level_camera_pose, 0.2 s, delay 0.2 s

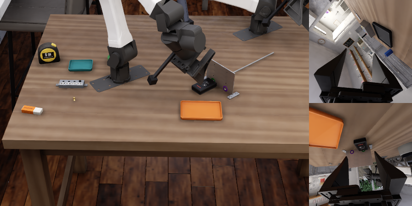R 116 907 1318, 53 77 37, -58 1 81, 75. L 510 861 1553, 41 20 -89, 67 59 44, 75. Camera 977, 0 61 79, 100 0 0
R529727580553577537442501581075 L627715638541520411567559544075

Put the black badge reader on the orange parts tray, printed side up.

R530728580551576540439499580075
